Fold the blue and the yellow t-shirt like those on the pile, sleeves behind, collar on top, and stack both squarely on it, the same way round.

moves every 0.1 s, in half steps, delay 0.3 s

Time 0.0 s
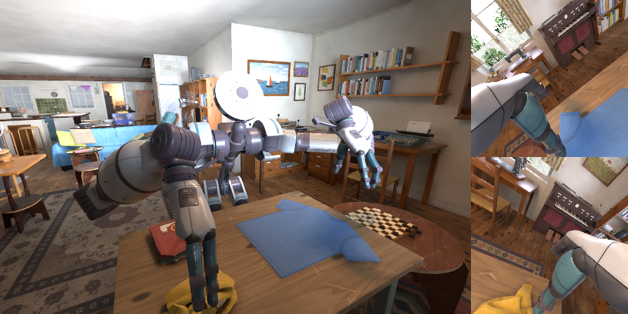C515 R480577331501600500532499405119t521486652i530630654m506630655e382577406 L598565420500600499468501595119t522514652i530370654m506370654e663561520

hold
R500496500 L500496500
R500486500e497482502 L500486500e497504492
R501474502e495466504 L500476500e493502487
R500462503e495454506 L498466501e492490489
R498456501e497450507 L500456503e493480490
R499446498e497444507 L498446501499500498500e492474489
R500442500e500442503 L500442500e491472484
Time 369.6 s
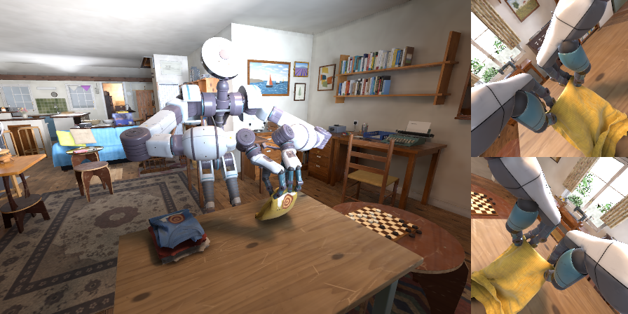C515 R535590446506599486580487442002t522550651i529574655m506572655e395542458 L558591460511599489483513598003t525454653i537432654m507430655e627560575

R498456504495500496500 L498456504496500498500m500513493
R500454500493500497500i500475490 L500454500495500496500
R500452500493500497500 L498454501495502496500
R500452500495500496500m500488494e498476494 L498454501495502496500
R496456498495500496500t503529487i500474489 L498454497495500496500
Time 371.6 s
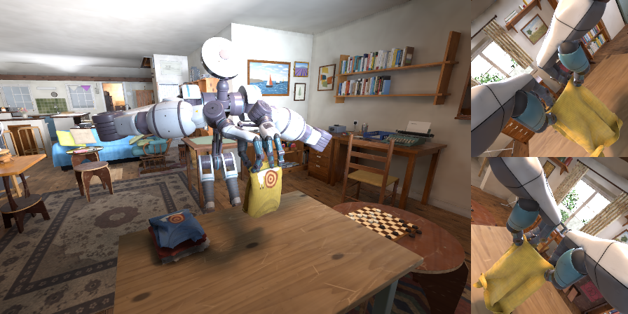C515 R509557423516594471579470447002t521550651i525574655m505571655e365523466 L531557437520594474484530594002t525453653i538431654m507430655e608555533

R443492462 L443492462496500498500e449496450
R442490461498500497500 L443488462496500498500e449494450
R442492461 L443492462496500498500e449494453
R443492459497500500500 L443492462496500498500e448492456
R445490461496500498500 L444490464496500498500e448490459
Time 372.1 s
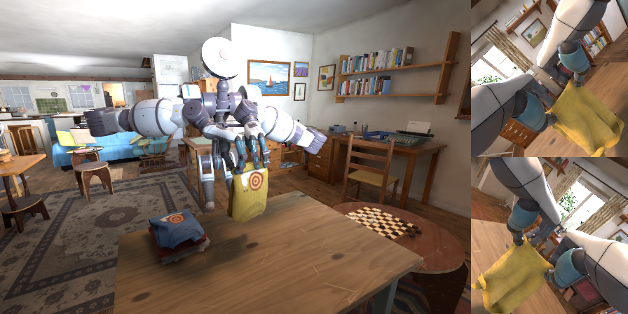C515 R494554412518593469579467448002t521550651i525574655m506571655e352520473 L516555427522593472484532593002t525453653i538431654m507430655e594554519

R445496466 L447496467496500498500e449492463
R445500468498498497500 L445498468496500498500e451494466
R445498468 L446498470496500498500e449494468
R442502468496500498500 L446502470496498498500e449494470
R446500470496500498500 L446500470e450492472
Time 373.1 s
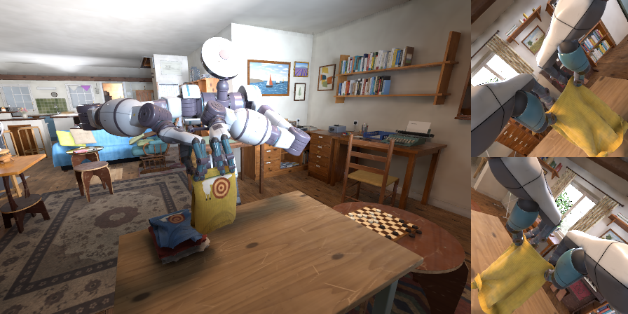C515 R465553394521591465579463451002t521550651i525574655m506571655e336516487 L486554409526591468483537591002t525453653i538431654m507430655e566550500

R446500470498500497500 L446500470496498498500e447490482
R449500470496500498500 L450500472e450490482
R469500481 L468500483497500500500e470494490
L491500494
hold
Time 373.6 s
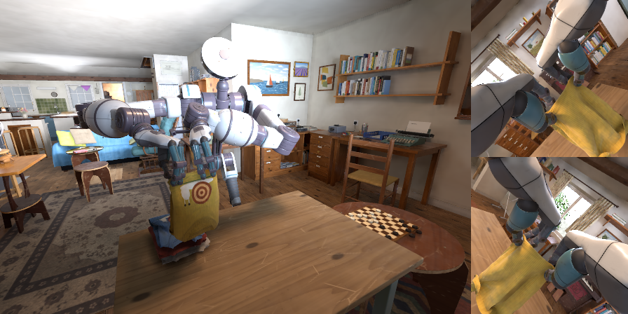C515 R450553385523590462578460453002t521550651i525574655m506571655e332514492 L472553400528590466482539590002t525453653i538431654m507430655e551547494

L506500501
hold
R497500500
hold
L499500498
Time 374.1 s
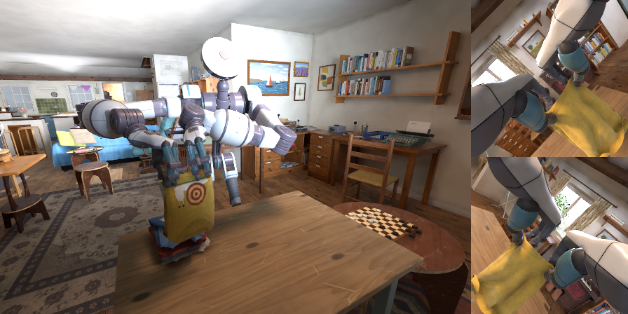C515 R450553384523590462579460453002t521550651i525574655m506571655e332515492 L471553400528590466482540590002t525453653i538431654m507430655e550547493

L500500500
R500500500
hold
hold
hold
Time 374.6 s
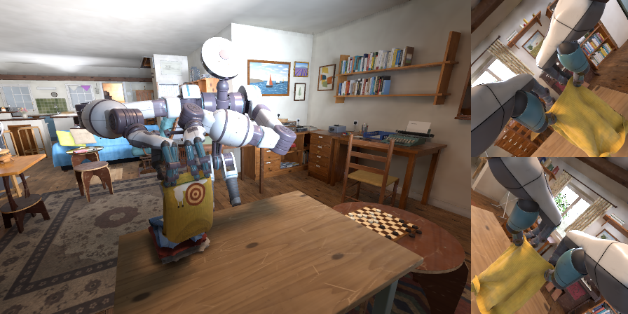C515 R449553384523590462579460453002t521550651i525574655m506571655e331514492 L470553400528590466483540590002t525453653i538431654m507430655e550547493

hold
hold
hold
hold
hold
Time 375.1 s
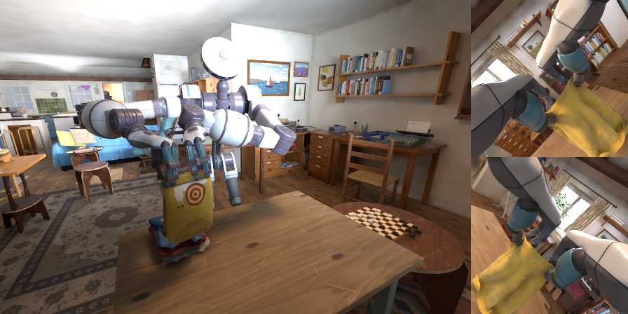C515 R449553384523590462579460453002t521550651i525574655m506571655e331515492 L470553400528590466483540590002t525453653i538431654m507430655e550547493

hold
hold
hold
hold
hold
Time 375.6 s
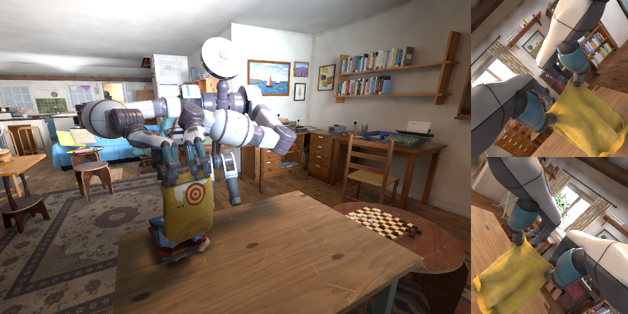C515 R449553384523590462579460453002t521550651i525574655m506571655e331515492 L470553400528590466483540590002t525453653i538431654m507430655e550547493

hold
hold
hold
hold
hold
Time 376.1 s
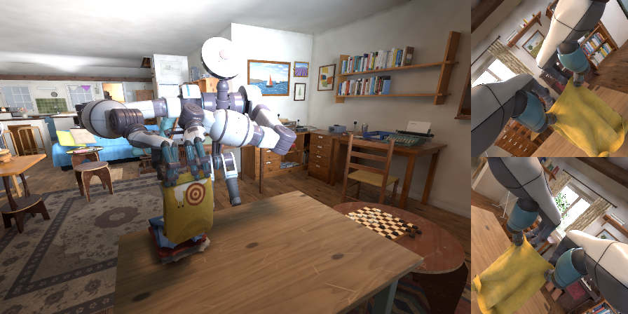C515 R449553384523590462579460453002t521550651i525574655m506571655e331515492 L470553400528590466483540590002t525453653i538431654m507430655e550547493

hold
hold
R500512503 L500512503
R499522506 L499522506
R497528507 L500530507
R497526507 L497526507
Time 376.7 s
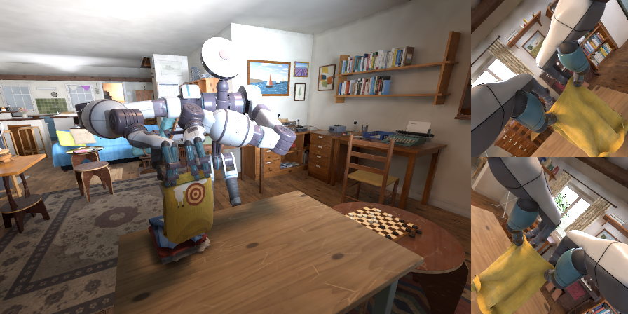C515 R449553384523590462579460453002t521550651i525574655m506571655e331515492 L470553400528590466483540590002t525453653i538431654m507430655e550547493

R497526507 L497528507
R497526507 L497526507
R496526508 L499526508e505510506
R496526508 L497526510e505510506
R496524508 L494526509e502512506
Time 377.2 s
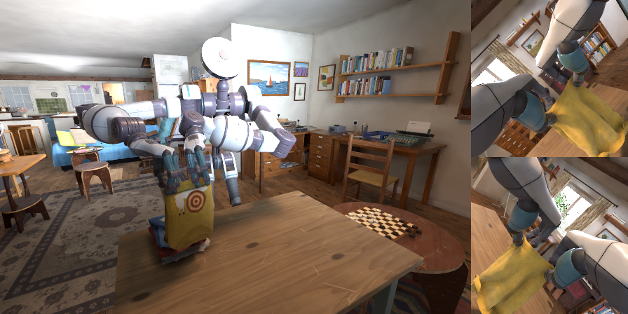C515 R449561386523590462579460453002t521550651i525574655m506571655e330517494 L470562401528590466483540590002t525453653i538431654m507430655e550552495

R494526509 L494526512
R489518515499500498500 L489518515499500498500
R486512522 L486510522
R482508526499500498500 L482506526497500500500
R482508526499500498500 L482508526497500500500
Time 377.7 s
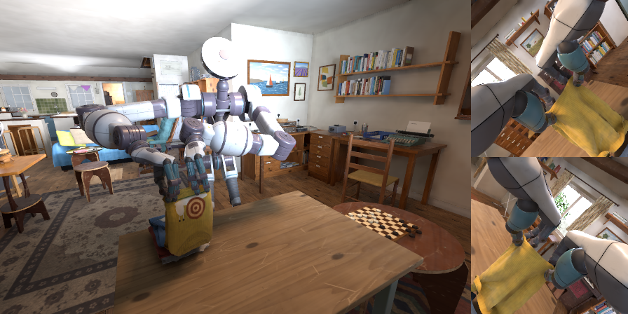C515 R447568389523590462578460453002t521550651i525574655m506571655e329518496 L468568404528590465483540590002t525453653i538431654m507430655e550555497

R483510527496500498500 L483512527498500497500
R482510526 L483512527498500497500e496504501
R480512527499500498500 L482510526
R481510529499500498500 L480510527499500498500
R481512529498500497500 L481512529498500497500
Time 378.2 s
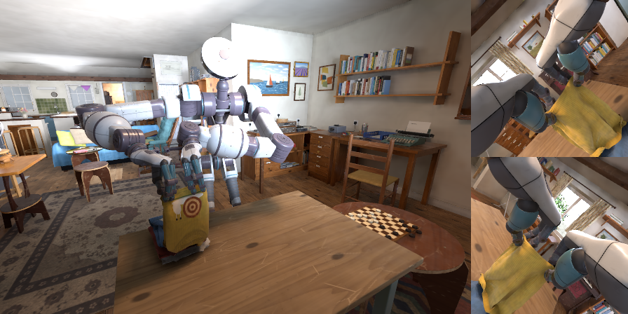C515 R442570396524588460578458454002t521550651i525574655m506571655e324517503 L464571411529588463483543589002t524453653i538431654m507430655e549558497

R481512529 L483512527
R480516527496498498500 L481514529496500498500e493506500
R481518529496498498500 L480518530496500498500e496492495
R480522530498500497500 L480522530498500497500e497480490
R480520530498500497500 L481520529498500497500e493486493
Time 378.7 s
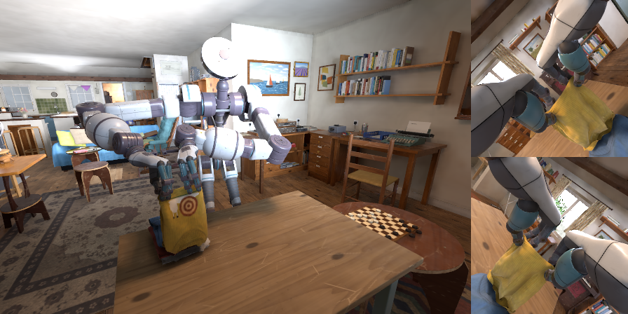C515 R437573403526587458577455455002t521550651i525574655m506571655e319515511 L458574418531587461484545588002t524453653i538432654m507430655e546560498

R480522530496500498500 L480522530498500497500e489504498
R481520529495500496500 L480522530496500498500e485512503
R484522526 L483522527496500498500
R485518521498500497500 L486518522
R487518517 L489518515499500498500e489520508
